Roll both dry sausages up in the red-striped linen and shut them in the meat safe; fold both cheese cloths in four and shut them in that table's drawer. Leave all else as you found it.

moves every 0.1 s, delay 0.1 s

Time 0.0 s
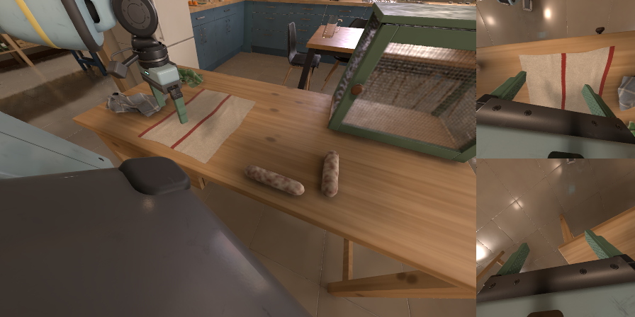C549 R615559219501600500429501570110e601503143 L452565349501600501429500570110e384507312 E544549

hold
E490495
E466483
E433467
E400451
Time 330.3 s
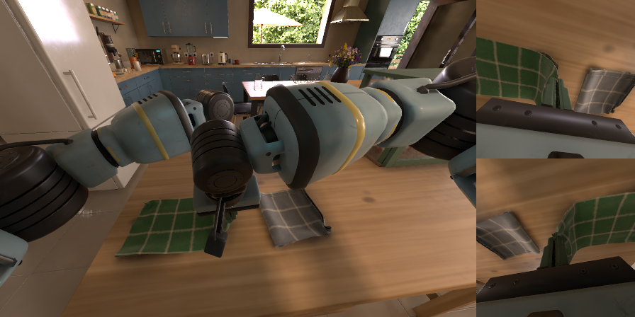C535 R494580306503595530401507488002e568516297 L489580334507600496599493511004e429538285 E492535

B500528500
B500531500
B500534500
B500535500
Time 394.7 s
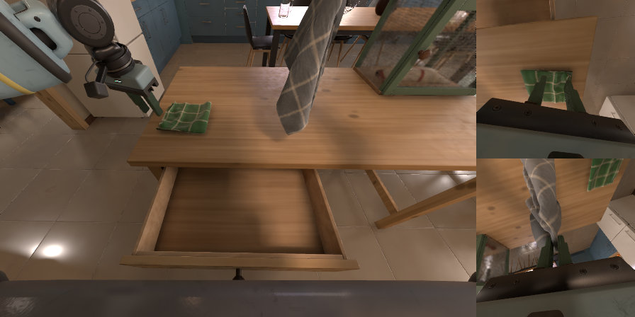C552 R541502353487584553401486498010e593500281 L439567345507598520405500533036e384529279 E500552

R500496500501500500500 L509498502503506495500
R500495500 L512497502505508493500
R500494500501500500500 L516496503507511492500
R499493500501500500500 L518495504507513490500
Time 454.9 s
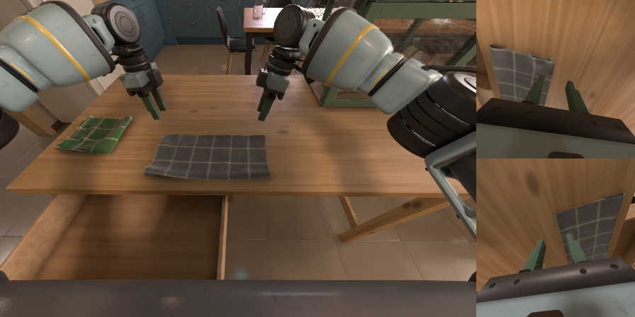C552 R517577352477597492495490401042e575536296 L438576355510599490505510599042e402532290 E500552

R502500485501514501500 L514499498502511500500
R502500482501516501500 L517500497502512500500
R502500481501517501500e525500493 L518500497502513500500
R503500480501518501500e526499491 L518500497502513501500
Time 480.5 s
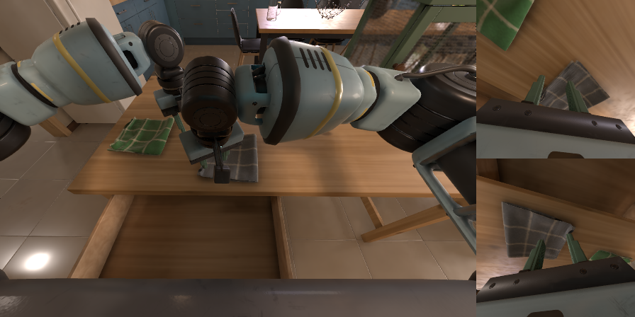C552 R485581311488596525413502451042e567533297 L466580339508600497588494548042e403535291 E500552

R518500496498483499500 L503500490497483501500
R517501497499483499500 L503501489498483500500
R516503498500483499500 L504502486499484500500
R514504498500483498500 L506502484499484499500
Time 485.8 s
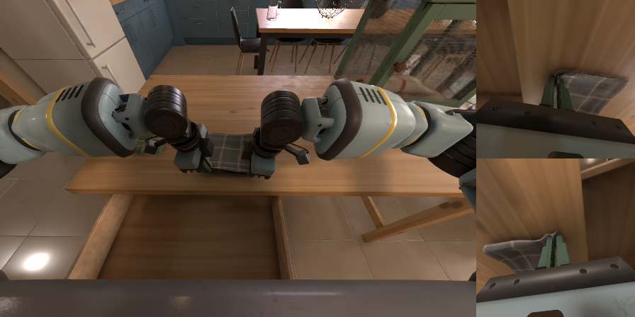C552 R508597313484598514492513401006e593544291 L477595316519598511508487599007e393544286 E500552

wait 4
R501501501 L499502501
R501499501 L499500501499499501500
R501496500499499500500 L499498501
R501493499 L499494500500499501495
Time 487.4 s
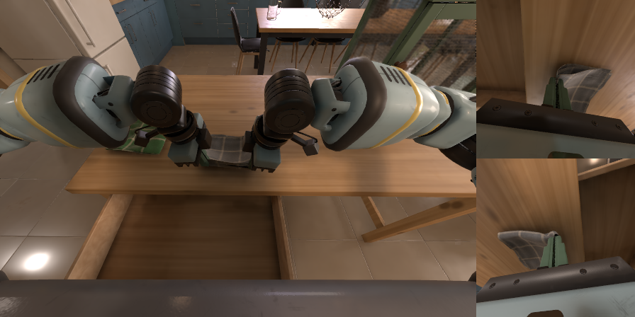C552 R508586312484597517494516401002e594538291 L477586314517597515505484599003e393538286 E500552

R500496500 L500497500
hold
hold
hold
R500499500 L500498500
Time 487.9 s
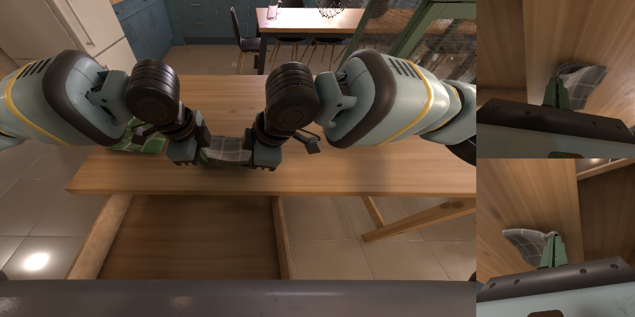C552 R508585311484597518494517402002e594536291 L477584314518597516506483598003e393537286 E500552

R500496501 L500495500
R500492501 L500492501
R500489501499499500500 L499489501
R500486502 L499486501499499500500
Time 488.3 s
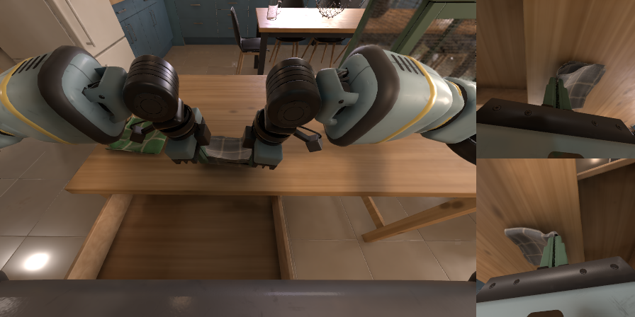C552 R508583312484597518494517402002e594536291 L477582314518597516506483598003e393536286 E500552

R500484503 L500483502
R500481503499499500500 L500481502499499500500
R500480503 L500479502499499500500
R500480503499499500500 L500479501
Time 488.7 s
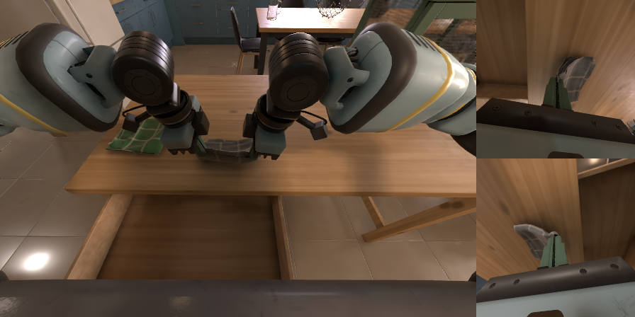C552 R508576313483597516496516401002e593532291 L477575314518597515504484599003e394533286 E500552

R500479502499499500500 L500479501499499500500
R500479503499499500500e497486499 L500479502499499500500e502486500
R500480503498499500500 L500480502498499500500
R500479502498500500500 L500479501498500500500
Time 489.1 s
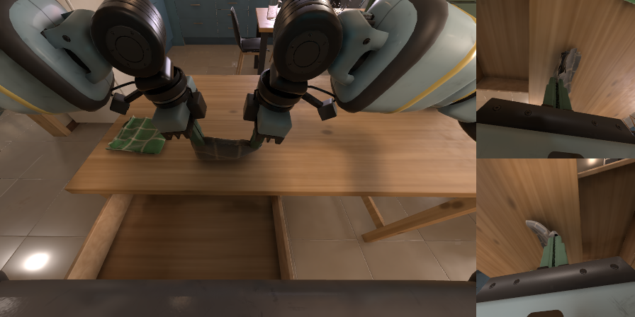C552 R508567314483597514497514401002e592528291 L477566315518598513503486599003e395528286 E500552

R500480502497500500500 L500479501497500500500
R500480502497500500500 L500479501497500500500
R500482501497500500500 L500482501497500500500
R500485501 L500485501498500500500
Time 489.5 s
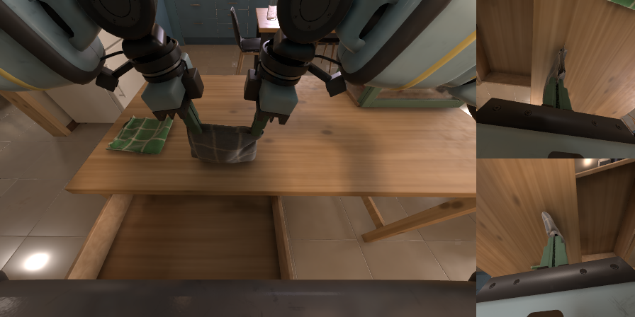C552 R508558315483598510497510401002e590524291 L477557315518598510503490599003e397524287 E500552

R500488501499500500500 L500488501
R500491501499500500500 L500492500499500500500
R500494501 L500494500
R500498501499500500500 L500497500499500500500
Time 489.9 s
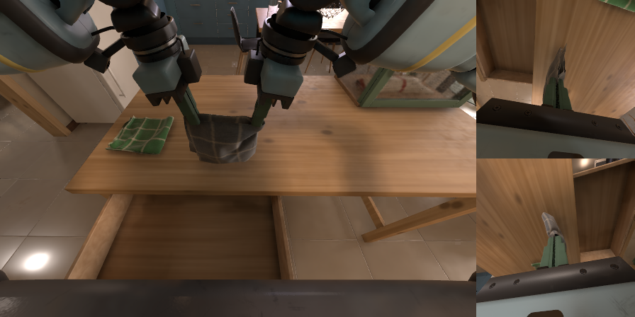C552 R508553315483598508497508400002e589521291 L477552316518598507503492600003e398522287 E500552

R500499500
hold
hold
hold
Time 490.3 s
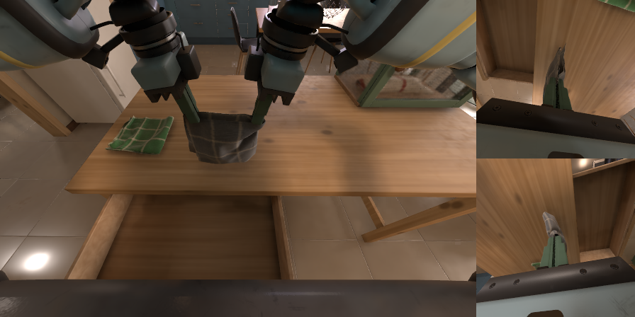C552 R508552315483598507497507400002e589521291 L477551316518598506503493600003e399521287 E500552

hold
hold
hold
hold
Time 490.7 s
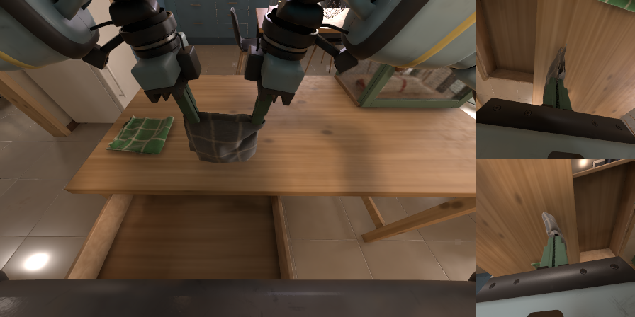C552 R508552315483598507497507400002e589521291 L477551316518598506503493600003e399521287 E500552

hold
hold
hold
hold
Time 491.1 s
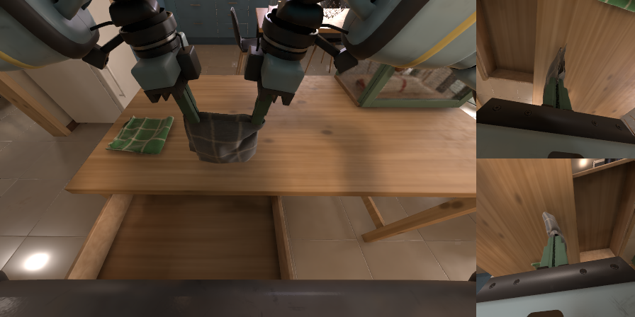C552 R508552315483598507497507400002e589521291 L477551316518598506503493600003e399521287 E500552

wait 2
B498500500
B488500500
B473500500
B459500500
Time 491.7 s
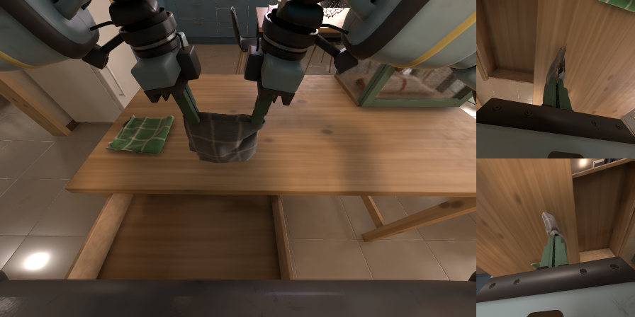C552 R508552315483598507497506400002e589521290 L477551315518598506503493600003e399521286 E500552

B450500500
B448500500
B454500501
B467500501
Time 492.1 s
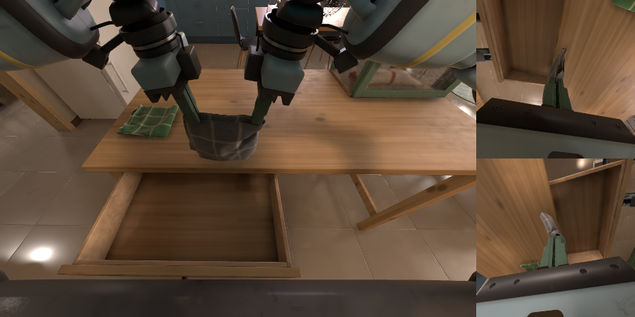C552 R508552315483598507497507400002e589521291 L477551316518598507503493600003e399522287 E500552

B483500500
hold
hold
hold
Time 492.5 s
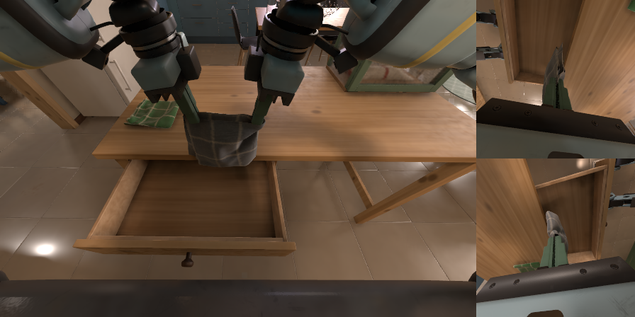C552 R508552315483598508497507400002e589521291 L477551316518598507503493600003e399522287 E500552

hold
hold
hold
hold
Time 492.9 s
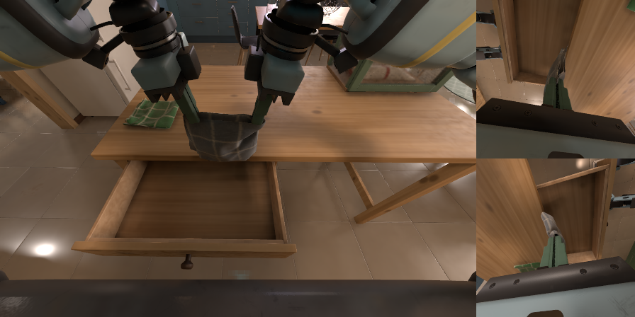C552 R508552315483598507497507400002e589521291 L477551316518598506503493600003e399522287 E500552

hold
hold
hold
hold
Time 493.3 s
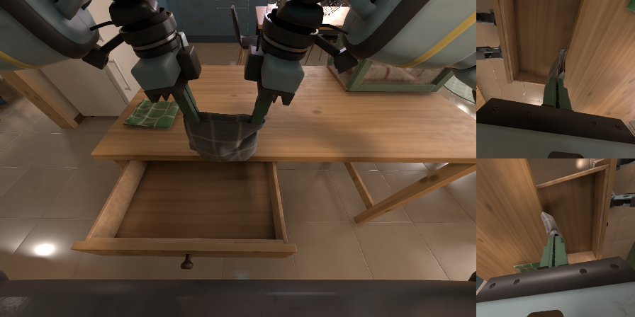C552 R508552315483598507497507400002e589521291 L477551316518598506503493600003e399521287 E500552

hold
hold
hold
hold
